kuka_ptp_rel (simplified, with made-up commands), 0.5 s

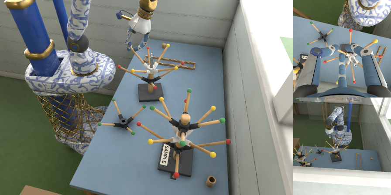R joints -1 13 -28 84 -4 103 -91, 372 -164 347, -35 0 -94, 42 89 -16, 20, tips 0 -18 146, 15 9 146, -16 9 147. Torso joints 458. Base. Camera 487 -938 819, -4 70 -71, 100 7 1

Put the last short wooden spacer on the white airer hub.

PTP_REL {A1 0.11, A2 0.03, A3 -0.05, A4 -0.02, A5 0.02, A6 -0.01, A7 -0.16}
GRIP(20.8)
SET_base({forward -16.6, left -119.8, turn_left 0.08})
